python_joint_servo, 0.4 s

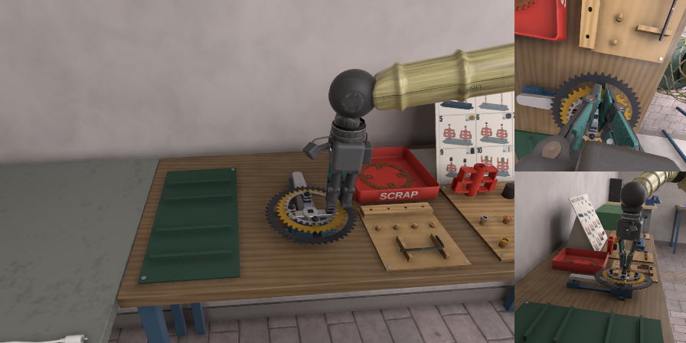R joints 134 33 57 109 123 75 -11, 663 -84 96, 0 1 -100, -95 31 0, 8. Torso joints 431. Camera 119 229 558, 81 -20 -55, -25 -97 -2
arm.servo_j([2.343, 0.578, 0.998, 1.906, 2.151, 1.306, -0.193])
arm.gripper.move(0.008)
torso.move(0.431)

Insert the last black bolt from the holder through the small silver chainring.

arm.servo_j([2.457, 0.497, 0.853, 1.921, 2.260, 1.196, 0.626])
arm.gripper.move(0.000)
